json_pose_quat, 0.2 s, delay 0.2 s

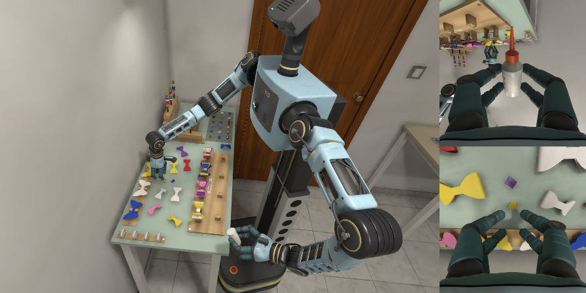R 510 -173 47, 0 0 -100, 28 96 0, 23, tips 18 -20 131, 19 20 131, -19 20 131, -19 -19 131. L 255 290 168, 71 -64 -31, 67 74 0, 27, tips 19 21 131, 19 -23 131, -19 -22 131, -19 21 131. Base. Camera 459 689 963, -21 -73 -65, -97 22 7
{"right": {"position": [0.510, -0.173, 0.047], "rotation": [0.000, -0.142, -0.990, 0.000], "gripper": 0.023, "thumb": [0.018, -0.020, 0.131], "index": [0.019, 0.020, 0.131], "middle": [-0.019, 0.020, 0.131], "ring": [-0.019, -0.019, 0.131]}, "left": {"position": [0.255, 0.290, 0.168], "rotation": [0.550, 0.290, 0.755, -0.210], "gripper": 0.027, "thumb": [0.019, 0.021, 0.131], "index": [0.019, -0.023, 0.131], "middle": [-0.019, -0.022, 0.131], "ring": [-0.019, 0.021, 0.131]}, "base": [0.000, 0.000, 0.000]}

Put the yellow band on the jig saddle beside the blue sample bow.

{"right": {"position": [0.510, -0.171, 0.018], "rotation": [0.001, -0.133, -0.991, 0.000], "thumb": [0.018, -0.019, 0.131]}, "left": {"gripper": 0.012, "thumb": [0.019, 0.015, 0.130], "index": [0.019, -0.015, 0.129], "middle": [-0.019, -0.016, 0.129], "ring": [-0.019, 0.015, 0.130]}}
